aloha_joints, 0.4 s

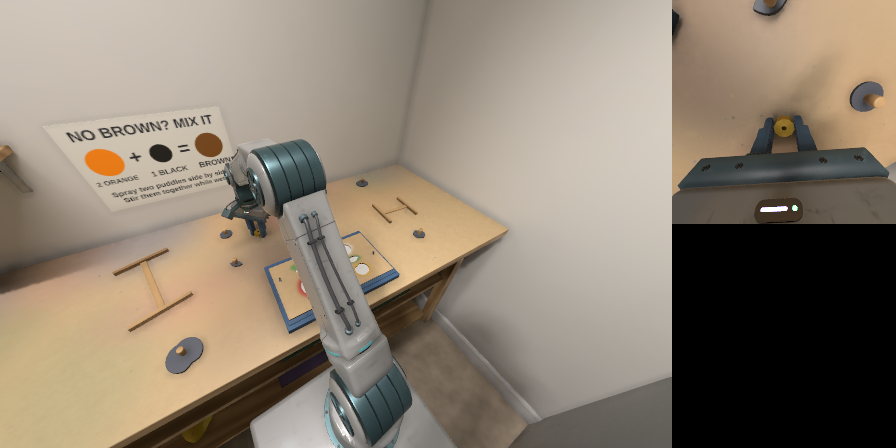R joints -3 31 2 87 -1 61 51, 616 38 12, 1 0 -100, 73 69 1, 28. Torso joints 312. Base. Head -31 40. Camera -4 106 533, 65 -40 -65, -52 -85 0
[-0.050, 0.545, 0.027, 1.518, -0.016, 1.071, 0.895, 0.25, 0.312, 0.000, 0.000, 0.000, -0.548, 0.707]

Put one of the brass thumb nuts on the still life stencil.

[-0.049, 0.532, 0.027, 1.509, -0.015, 1.092, 0.893, 0.00, 0.312, 0.000, 0.000, 0.000, -0.547, 0.707]
